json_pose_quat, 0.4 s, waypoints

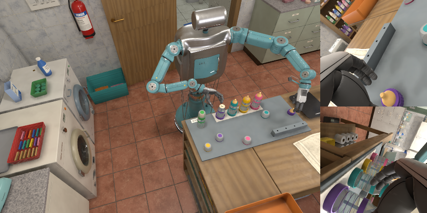R 434 -45 962, 87 14 -47, -17 98 -2, 64, tips 16 7 124, 21 86 126, 4 86 125. L 616 438 944, -1 0 -100, -87 49 0, 58, tips 15 -10 124, 21 -83 125, 4 -83 125. Base. Camera 1248 -567 2063, -64 9 -76, 25 96 -9
{"right": {"position": [0.434, -0.045, 0.962], "rotation": [0.514, -0.080, 0.853, 0.035], "gripper": 0.064, "thumb": [0.016, 0.007, 0.124], "index": [0.021, 0.086, 0.126], "middle": [0.004, 0.086, 0.125]}, "left": {"position": [0.616, 0.438, 0.944], "rotation": [0.003, 0.504, -0.864, 0.001], "gripper": 0.058, "thumb": [0.015, -0.010, 0.124], "index": [0.021, -0.083, 0.125], "middle": [0.004, -0.083, 0.125]}, "base": [0.000, 0.000, 0.000]}

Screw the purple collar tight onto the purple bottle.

{"right": {"position": [0.455, -0.041, 0.952], "rotation": [0.514, -0.079, 0.854, 0.034], "thumb": [0.016, 0.007, 0.125]}, "left": {"position": [0.618, 0.438, 0.921], "gripper": 0.059, "middle": [0.004, -0.084, 0.125]}}
